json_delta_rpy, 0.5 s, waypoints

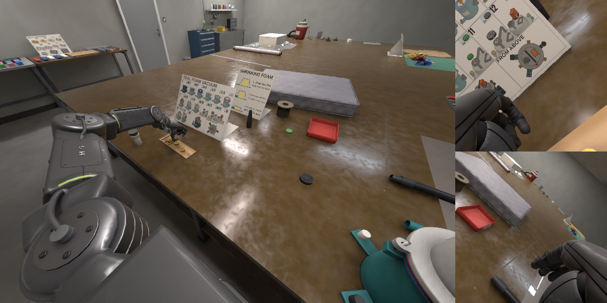R 546 -344 353, 25 5 -97, 95 20 26, 81, tips 13 -10 103, 18 89 104, 3 90 105, -11 90 102, -24 88 86. L 483 630 67, 0 0 -100, -100 1 0, 17, tips 14 -19 91, 14 -60 91, 5 -36 62, -8 -34 56, -18 -33 50. Base. Head 36 43. Camera 120 50 569, 59 43 -68, 59 -81 0

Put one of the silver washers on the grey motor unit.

{"right": {"position": {"x": 0.1, "y": -0.1, "z": 0.0}, "thumb": {"thumb_x": 0.0, "thumb_y": 0.1, "thumb_z": 0.0}, "middle": {"middle_x": 0.0, "middle_y": -0.1, "middle_z": 0.0}, "ring": {"ring_x": 0.0, "ring_y": -0.1, "ring_z": 0.0}}, "left": {"position": {"x": -2.2, "y": 1.2, "z": -63.3}, "grip": 0.20, "thumb": {"thumb_x": 0.0, "thumb_y": 0.1, "thumb_z": 0.0}, "index": {"index_x": -0.1, "index_y": 0.3, "index_z": 0.7}, "middle": {"middle_x": 0.0, "middle_y": -0.1, "middle_z": -0.5}, "ring": {"ring_x": -0.1, "ring_y": -0.8, "ring_z": 0.1}, "little": {"little_x": 0.3, "little_y": -0.7, "little_z": 0.0}}, "base": {"forward": -0.1, "left": 0.1, "turn_left": 0.0}, "head": {"pan": -0.1, "tilt": 0.0}}
